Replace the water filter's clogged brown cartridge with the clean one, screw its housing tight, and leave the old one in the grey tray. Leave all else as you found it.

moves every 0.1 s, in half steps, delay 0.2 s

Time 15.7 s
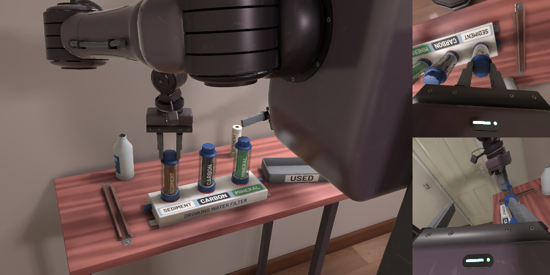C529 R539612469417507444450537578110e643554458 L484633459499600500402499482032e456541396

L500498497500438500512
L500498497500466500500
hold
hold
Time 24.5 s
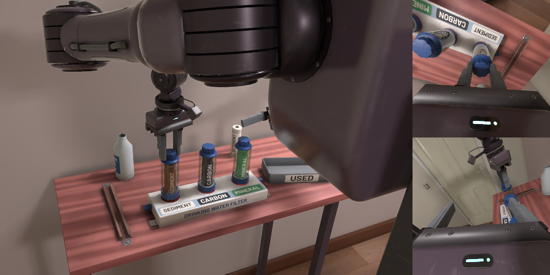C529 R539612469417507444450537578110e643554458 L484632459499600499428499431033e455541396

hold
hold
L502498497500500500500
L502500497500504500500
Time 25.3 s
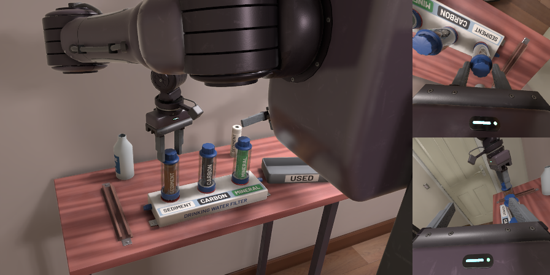C529 R539612469417507444450537578110e643554458 L484633460500600499423499436045e455542396

L500498497500604500500
L502498497500606500500e505474511
L500498497501606498500
L500498497501606498500
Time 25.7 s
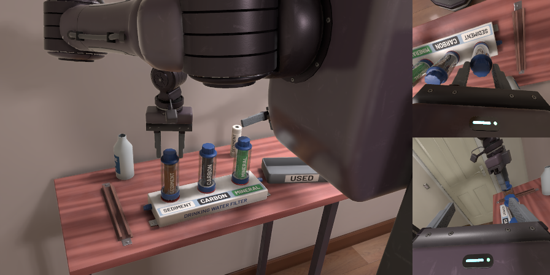C529 R539612469417507444450537578110e643554458 L484632460500600500400500505045e455537397

L500498497502606501500
L500500497502606501500e509474514
L500498497500606500500
L500498497500606500500
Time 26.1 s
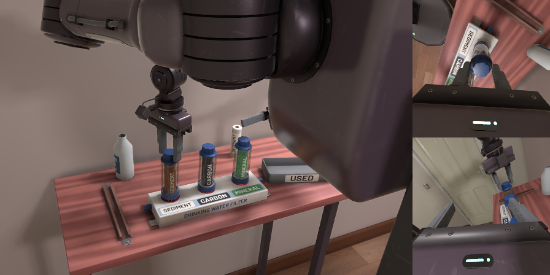C529 R539612469417507444450537578110e643554458 L484632460500600500434500575045e456532398

L501498496500604500500
L500498497500604500500e515474513
L500498497500606500500
L500498497500606500500
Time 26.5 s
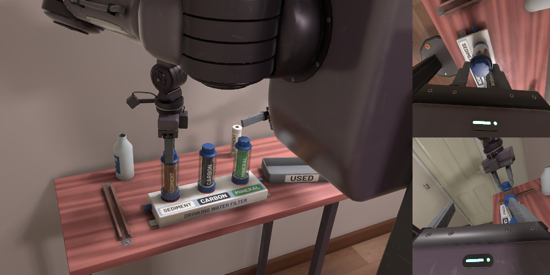C529 R539612469417507444450537578110e643554458 L484632460500600500507500600045e457526400

L501498496501606498500
L500498497501606498500
L500498497500606500500e509490509
L500500497500604500500e504500505
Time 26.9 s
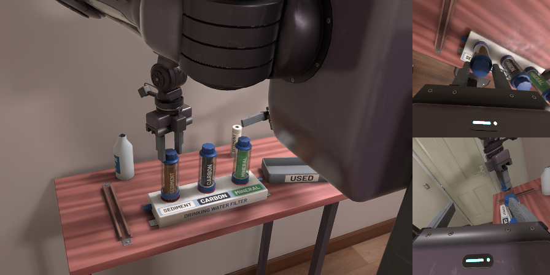C529 R539612469417507444450537578110e643554458 L484632460501600500577500564045e459521402

L500500497500604500500e499508502
L500500497500606500500
L500498497501606498500e506502505
L500498497501606498500e502510501
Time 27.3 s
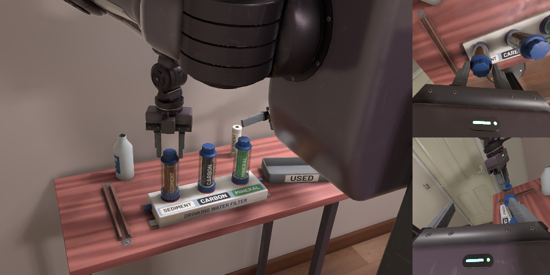C529 R539612469417507444450537578110e643554458 L484632460500600499599500489045e460519403

L499498494500606500500e500504503
L498498496500606500500e504496505
L500500497500604500500e502504504
L500500497500604500500
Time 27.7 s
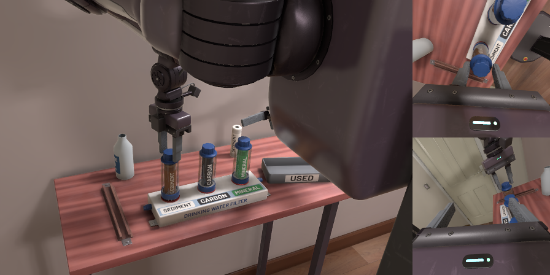C529 R539612469417507444450537578110e643553458 L484632459500600499561499421045e460519403

L501498498501606498500
L500498497500602500500
L500498497500584500500
L501498496500562500500
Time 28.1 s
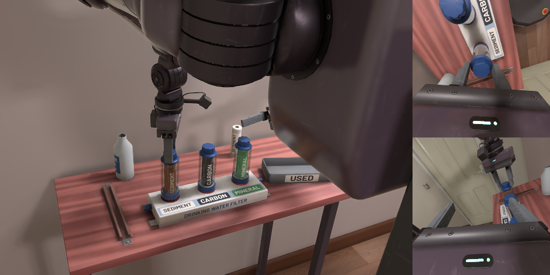C529 R539612469417507444450537578110e642553458 L484632460500600500487500401045e462517404

L498498496500534500500
hold
hold
L500500497500500500460
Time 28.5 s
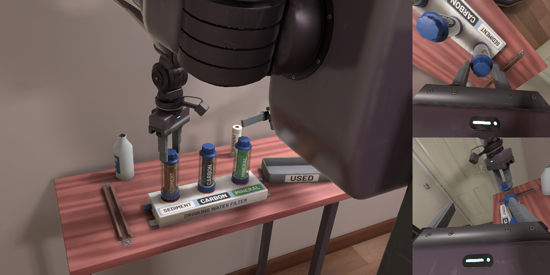C529 R539612469417507444450537578110e642553458 L484632460500600499450499413045e464513406

L501500496500500500460
L501498496500500500460
hold
L500498497500498500460
hold
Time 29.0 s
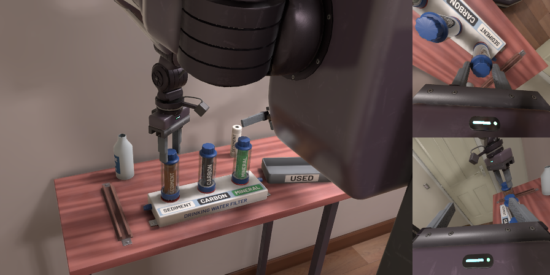C529 R539612469417507444450537578110e642553458 L484632459500600499450499414040e464513406

hold
hold
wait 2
L500498497501468498500
L500498497500434500500
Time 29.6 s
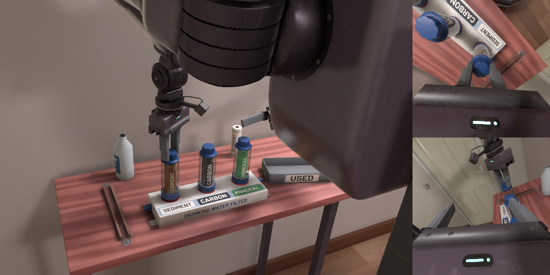C529 R539612469417507444450537578110e642553458 L484632459500600499450499413032e464513406

L500498497500414500500
L500498497502402501500
L500498497502396501500
L500498497500394500500
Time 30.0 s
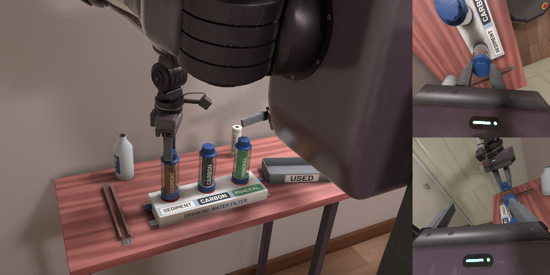C529 R539612469417507444450537578110e642553458 L484632459500600499499499400032e462516404

L500498497500394500500
L500498497500394500500
L500498497499394502500
L500498497499394502500
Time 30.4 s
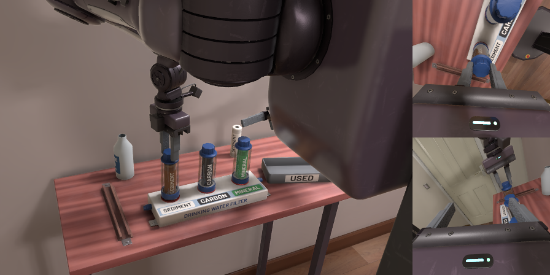C529 R539612469417507444450537578110e643553458 L484632460501600500571499430032e458523402

L500498497499394502500
L500498497499394502500
L500498497499394502500
L500498497499394502500e503520500
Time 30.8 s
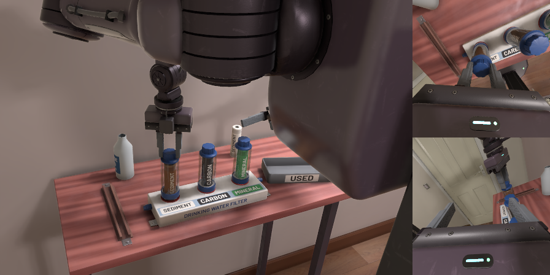C529 R539612469417507444450537578110e643553458 L484632460501600500600499502032e456529399

L500498497499394502500
L500498497497396500500
L500498497498394499500
L500498497498394499500
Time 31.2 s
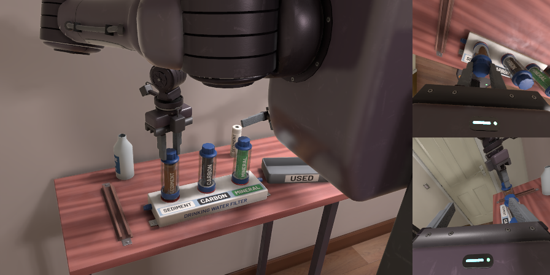C529 R539612469417507444450537578110e643554458 L484632460500600501568499573032e455534397

L501498498498394499500
L501498498498394499500e507502507
L501498498498394499500
L501498498498394499500e507496510
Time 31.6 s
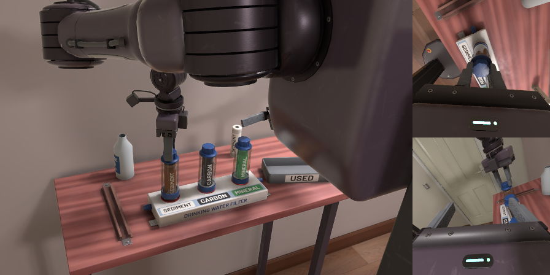C529 R539612469417507444450537578110e643554458 L484632460500600501495499600032e455540395

L501498498498394499500
L501498496500396500500e504496505
L501498496503396500500e500496503
L501498496503394500500e500494503
